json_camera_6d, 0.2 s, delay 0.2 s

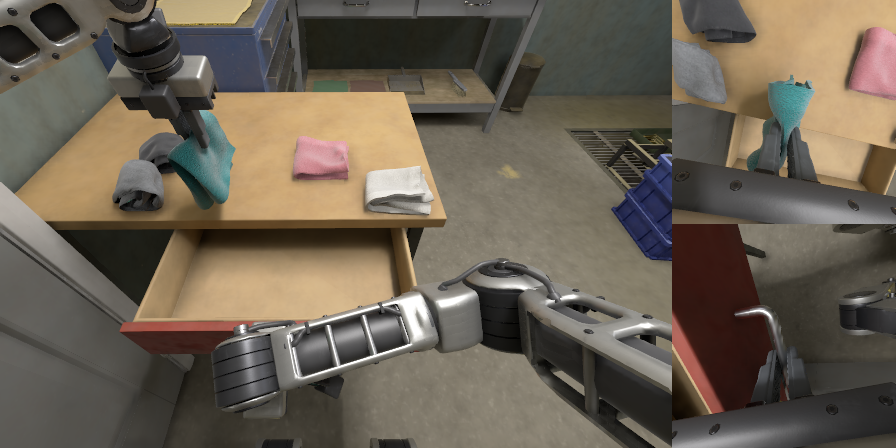R -89 231 487, 0 41 91, 1 91 -41, 10. L -220 -134 470, -1 49 87, 100 -1 2, 9. Base. Head 0 49. Camera 1228, 0 -66 -75
{"right": {"position": [-0.089, 0.231, 0.487], "rotation": [1.000, -0.013, 0.007, 0.015, 0.912, -0.409], "gripper": 0.010}, "left": {"position": [-0.220, -0.134, 0.470], "rotation": [-0.021, -0.870, 0.492, 1.000, -0.014, 0.018], "gripper": 0.009}, "base": [0.000, 0.000, 0.000], "head": [-0.001, 0.851]}

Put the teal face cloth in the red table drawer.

{"right": {"position": [-0.092, 0.243, 0.476], "rotation": [1.000, -0.007, 0.013, 0.012, 0.894, -0.448], "gripper": 0.000}, "left": {"position": [-0.220, -0.134, 0.470], "rotation": [-0.022, -0.871, 0.491, 1.000, -0.013, 0.022], "gripper": 0.005}, "base": [0.000, 0.000, 0.000], "head": [-0.003, 0.853]}
